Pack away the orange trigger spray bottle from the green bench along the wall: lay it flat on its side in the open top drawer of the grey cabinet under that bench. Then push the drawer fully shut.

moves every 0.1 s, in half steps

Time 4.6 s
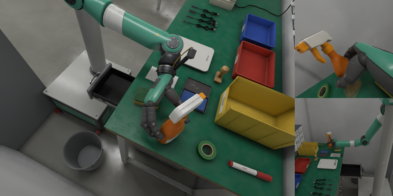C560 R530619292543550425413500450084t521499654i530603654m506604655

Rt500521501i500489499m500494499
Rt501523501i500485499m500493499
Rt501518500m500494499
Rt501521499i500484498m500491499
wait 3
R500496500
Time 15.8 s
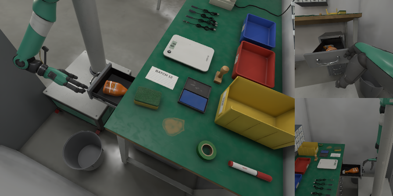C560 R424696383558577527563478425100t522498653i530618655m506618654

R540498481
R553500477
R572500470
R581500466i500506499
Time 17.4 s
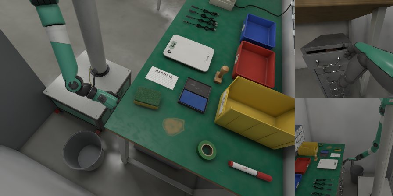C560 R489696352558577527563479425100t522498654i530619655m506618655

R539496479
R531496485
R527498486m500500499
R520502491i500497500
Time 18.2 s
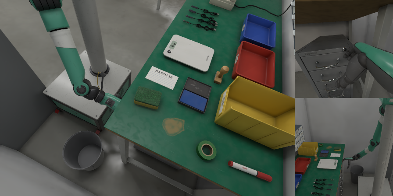C560 R498696348559576526562478425097t522498654i530615655m506615654

Ri500506499
Rm501505500
Ri501507499
R502500499t500496499i501511498m501508499
R488500507t500491499i501516498m501515499
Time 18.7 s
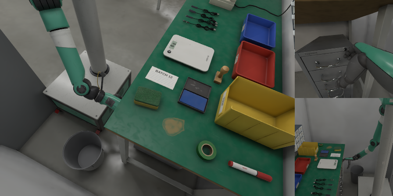C560 R498696348559576526562478425099t522497653i530616655m506618655

R467496514t500489498i501521495m501519498
R441490526t500492499i500518494m500511499
R422486537i500507497m500501500
R414472544i500499501m500496501
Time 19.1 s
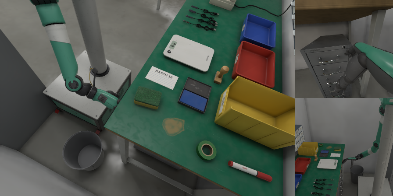C560 R486694353559577526563478425119t521486652i530633652m506635654

R416460543i500497501
R427458539
R441460530i500498501
R459468521
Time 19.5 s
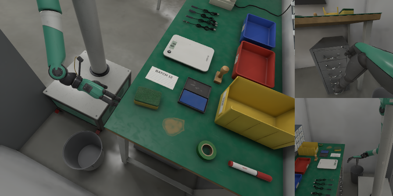C560 R470685361559577526562478425119t521486652i530631653m506631654

R474480516
R488490509
hold
hold
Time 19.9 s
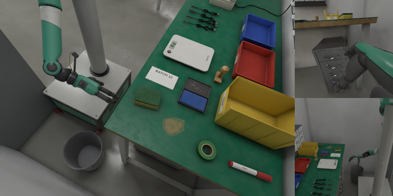C560 R467682363559577527563478425119t522486652i530630654m506631654

hold
R498500501
hold
hold
hold
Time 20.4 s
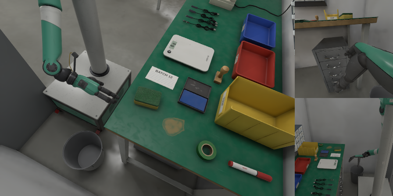C560 R467682363559577527563478425119t522486652i530630654m506631654

hold
hold
hold
hold
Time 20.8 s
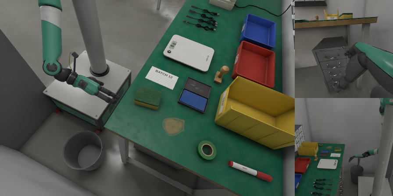C560 R467682363559577527563478425119t522486652i530630654m506631654

hold
hold
hold
hold
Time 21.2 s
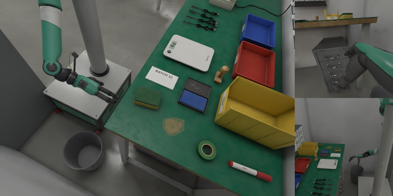C560 R467682363559577527563478425119t522486652i530630654m506631654

done
